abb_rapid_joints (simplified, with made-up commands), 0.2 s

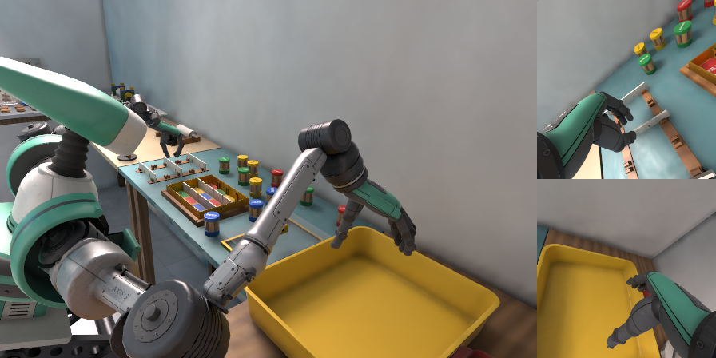R joints 143 80 -87 98 -107 96 -139, 551 -471 190, 0 0 -100, 87 -50 0, 96, tips 15 -12 123, 21 106 124, 4 106 125, -13 107 122, -28 104 102. L joints 125 97 -85 111 83 -73 19, 523 455 71, -1 1 -100, -100 -7 1, 18, tips 15 -30 125, 24 -63 125, 6 -63 125, -10 -41 66, -21 -39 60. Torso joints 76. Base. Camera 81 -819 541, 53 75 -39, 83 -56 4
T_ROB_R: MoveAbsJ [142.5,80.1,-86.9,97.8,-107.1,95.5,-138.7], v10, fine, tool0;
T_ROB_R: g_MoveTo 96.0;
T_ROB_R: Set_thumb [15.0,-12.0,123.1];
T_ROB_R: Set_index [21.1,105.7,124.2];
T_ROB_R: Set_middle [4.0,106.3,125.3];
T_ROB_R: Set_ring [-12.5,106.7,121.6];
T_ROB_R: Set_little [-28.1,104.4,102.2];
T_ROB_L: MoveAbsJ [125.1,96.9,-84.8,111.5,83.0,-72.8,18.9], v10, fine, tool0;
T_ROB_L: g_MoveTo 18.2;
T_ROB_L: Set_thumb [15.1,-30.0,124.6];
T_ROB_L: Set_index [23.6,-62.8,125.2];
T_ROB_L: Set_middle [6.2,-63.5,125.3];
T_ROB_L: Set_ring [-9.9,-40.5,66.1];
T_ROB_L: Set_little [-21.1,-39.4,59.6];
Set_torso [76.3];
Set_base [0.0,0.0,0.0];

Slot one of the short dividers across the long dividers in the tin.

T_ROB_R: MoveAbsJ [142.4,80.1,-87.0,97.8,-107.1,95.4,-138.7], v10, fine, tool0;
T_ROB_L: MoveAbsJ [126.0,97.1,-86.6,111.9,82.4,-72.1,19.2], v40, fine, tool0;
T_ROB_L: g_MoveTo 17.9;
T_ROB_L: Set_thumb [15.2,-30.5,123.8];
T_ROB_L: Set_index [23.6,-62.9,125.2];
T_ROB_L: Set_middle [6.1,-63.0,124.7];
T_ROB_L: Set_ring [-9.9,-40.5,65.5];
T_ROB_L: Set_little [-20.8,-39.5,59.6];
